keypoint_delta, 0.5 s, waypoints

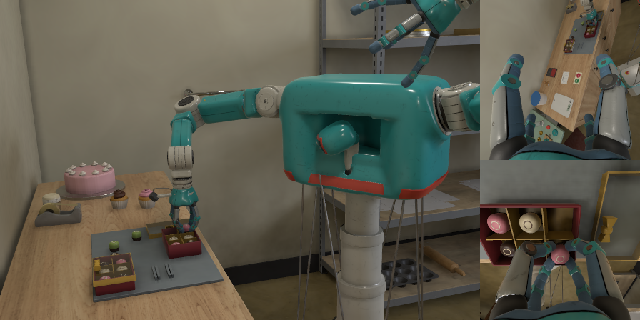R -182 547 1455, 1 100 1, 49 -1 87, 24, tips 0 -18 123, 20 0 123, 0 19 124, -19 0 123. L 236 22 878, -75 58 32, 38 -1 92, 126, tips 0 73 123, 73 0 123, 0 -73 123, -73 0 123. Base. Camera 601, -1 23 97, 100 3 0

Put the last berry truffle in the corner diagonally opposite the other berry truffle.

R500500500496500493504500507t500496499i504500500m500504499r496500500 L500500500 B500500500
